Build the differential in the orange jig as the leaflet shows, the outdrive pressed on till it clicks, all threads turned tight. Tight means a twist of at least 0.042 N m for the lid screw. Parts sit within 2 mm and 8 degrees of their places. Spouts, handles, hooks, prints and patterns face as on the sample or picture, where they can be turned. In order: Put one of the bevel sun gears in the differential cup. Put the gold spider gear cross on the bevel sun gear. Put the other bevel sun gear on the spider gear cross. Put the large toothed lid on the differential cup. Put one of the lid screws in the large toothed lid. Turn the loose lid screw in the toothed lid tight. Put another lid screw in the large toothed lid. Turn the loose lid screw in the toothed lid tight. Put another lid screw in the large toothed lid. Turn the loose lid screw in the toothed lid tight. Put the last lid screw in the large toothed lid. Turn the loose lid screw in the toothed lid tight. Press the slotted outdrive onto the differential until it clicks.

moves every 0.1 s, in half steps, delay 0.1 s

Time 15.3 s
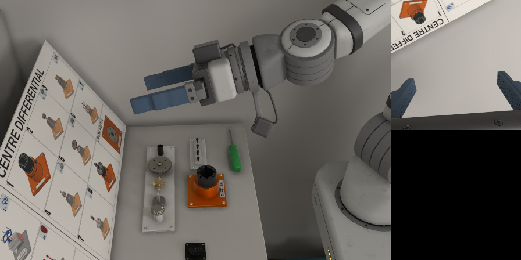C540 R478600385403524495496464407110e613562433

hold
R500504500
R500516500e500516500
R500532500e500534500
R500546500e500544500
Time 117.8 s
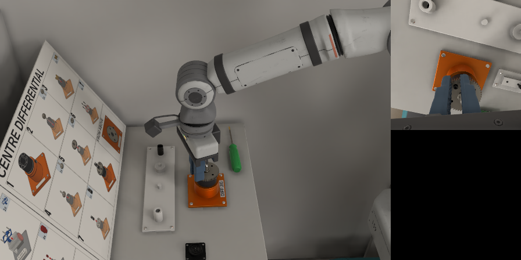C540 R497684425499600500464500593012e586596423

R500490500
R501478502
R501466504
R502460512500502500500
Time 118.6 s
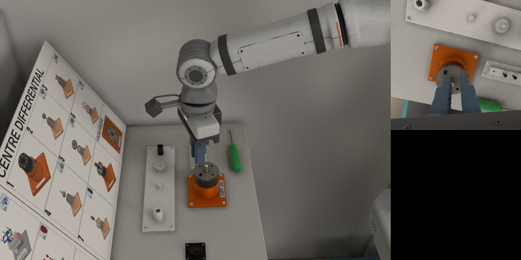C540 R497675434499600500466500594012e588595426

R507526592502508499500
R506544582502508501500
R504556561500506500500
R503556543500506500500
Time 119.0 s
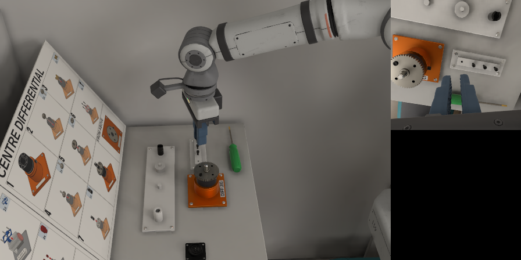C540 R499682452500600500471500596012e585596433

R499542525
R500526515502502499500
R502512506
R501504502
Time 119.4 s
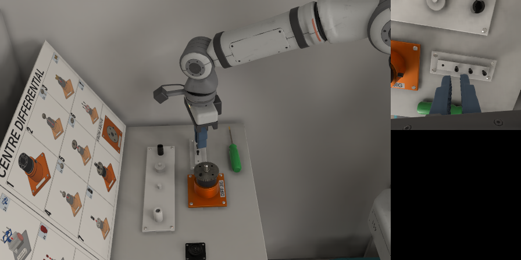C540 R499690457500600500473500596012e583598435

hold
hold
R500504500
R500510500
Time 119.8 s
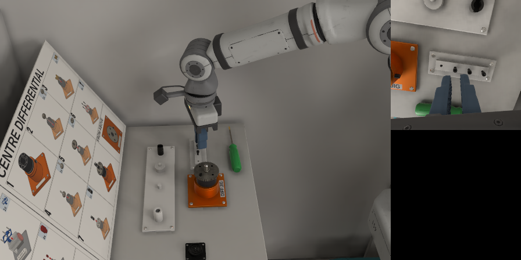C540 R499690457500600500473500596012e583598435

R500518500
R500522500
R500520500
R500514500
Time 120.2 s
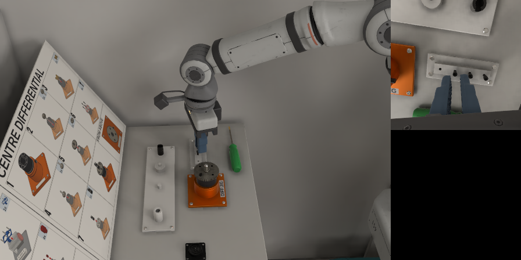C540 R499694457500600500473500596012e582599435

R500508500
hold
hold
R500498500500500500488
hold
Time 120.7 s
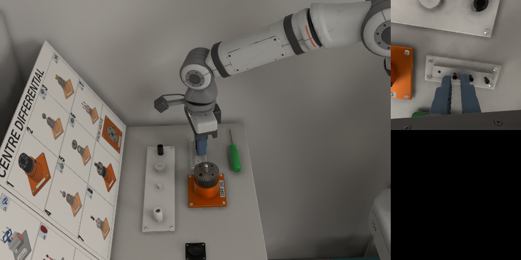C540 R499696457500600500473500596012e581599435

hold
hold
hold
hold
R500490500
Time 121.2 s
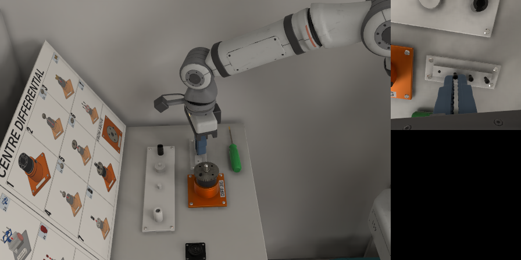C540 R499695457500600500473500596006e581599435

R502484499
R500474500500492500500
R500470500500480500500
R500462500500462500500
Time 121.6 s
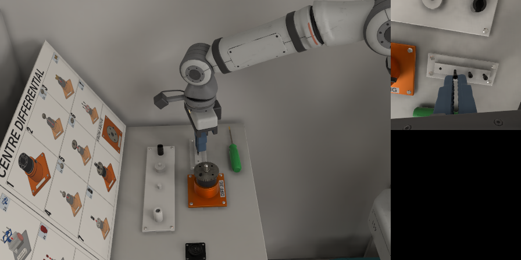C540 R499691457500600500469500595005e583598435

R502452499500448500500
R501444498500436500500
R502444493500428500500
R506454477500424500500
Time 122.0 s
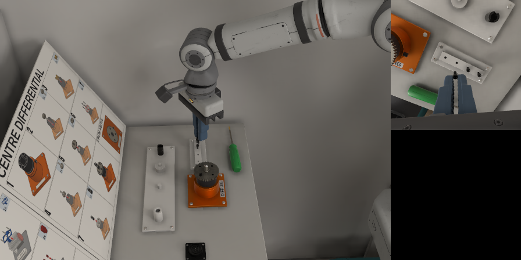C540 R499681457500600500434500576005e586596434

R509470462500422500500
R513488446500422500500
R515496439500422500500
R516500437500426500500
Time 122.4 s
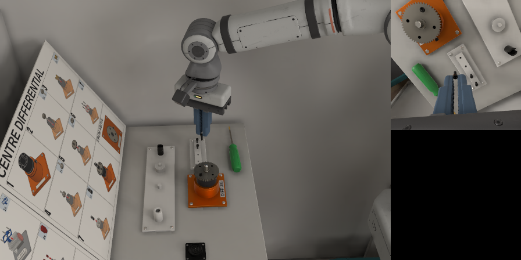C540 R501676448500600500404500528005e590594429

R515500441500432500500
R513500452500444500500
R508502466498458501500
R504508480498474501500
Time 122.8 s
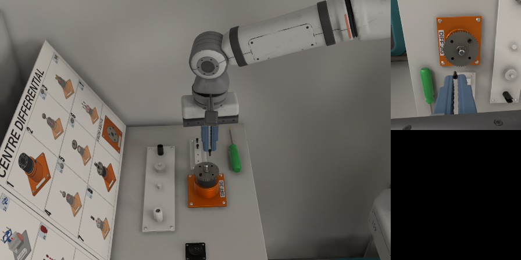C540 R504676437500600501401500483005e593592426

R503514491500488500500
R501512496
hold
hold
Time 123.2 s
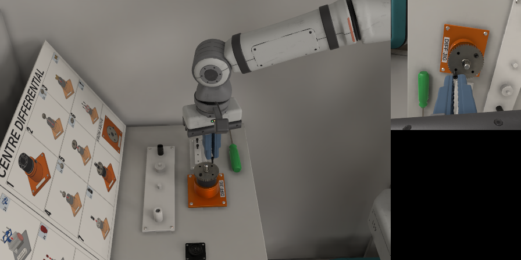C540 R504678434500600500403500474005e593592425

hold
R500502500
R500506500
R500508500
R500508500
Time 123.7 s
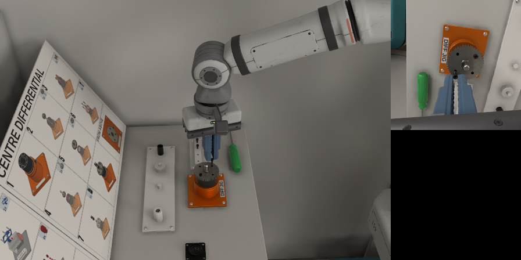C540 R504679434500600500403500475005e593592425

R500508500
R500510500
R500510500
R500508500
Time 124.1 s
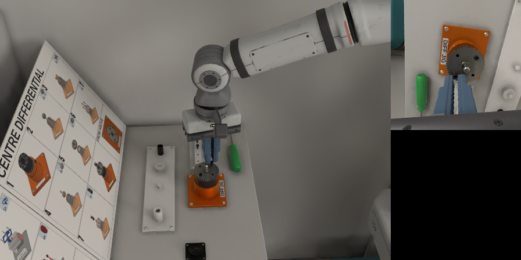C540 R504681434500600500403500475005e592593425

hold
hold
hold
R500504500
R500508500500502500500
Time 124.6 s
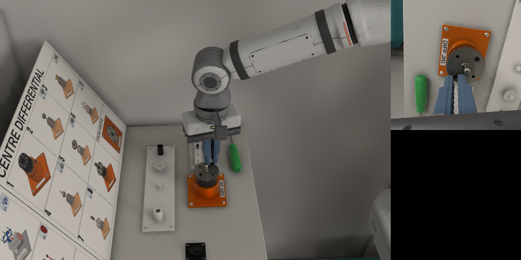C540 R504682434500600500403500475005e592593425

R502506499500520500500
R502502501500542500500
R504502501500572500500
R504502499498596501500
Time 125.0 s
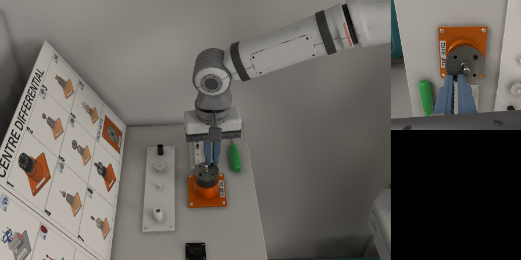C540 R505683434500600500400500504005e592592425

R506502498498612501500
R505502496500618500500
R503502495499620498500
R503502495498620499500
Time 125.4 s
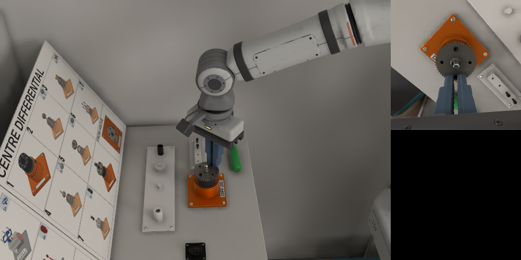C540 R506683434500600500435500576005e593592425

R501502496498616501500
R499502496500608500500
R499502496500586500500
R498502499500556500510
